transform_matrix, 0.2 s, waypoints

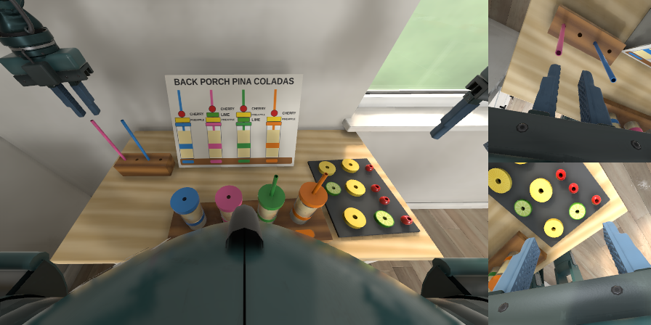R 337 -413 270, -1 0 -100, -43 -90 0, 72. L 460 385 249, -1 -1 -100, 26 -96 0, 22. Base. Head 0 50. Camera 106 0 471, 64 0 -77, 0 -100 0
right matrix: 0.904 -0.428 -0.005 0.337 -0.428 -0.904 0.001 -0.413 -0.005 0.002 -1.000 0.270; gripper: 0.072
left matrix: 0.964 0.264 -0.011 0.460 0.264 -0.965 -0.006 0.385 -0.012 0.003 -1.000 0.249; gripper: 0.022
base: 0.000 0.000 0.000
head: 0.002 0.871

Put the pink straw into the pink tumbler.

right matrix: 0.904 -0.428 -0.005 0.337 -0.428 -0.904 0.001 -0.412 -0.005 0.002 -1.000 0.270
left matrix: 0.965 0.264 -0.006 0.468 0.264 -0.965 0.000 0.402 -0.006 -0.002 -1.000 0.249
